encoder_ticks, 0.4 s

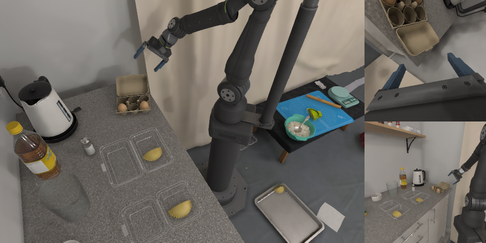R joints 15 -1 120 50 37 13, 446 -7 149, 62 31 -72, 64 32 69, 110. Camera -18 858 818, 21 -63 -75, -95 -31 -1
2218,2036,3413,2622,2466,2200,110

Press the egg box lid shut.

2204,2076,3420,2672,2427,2148,110
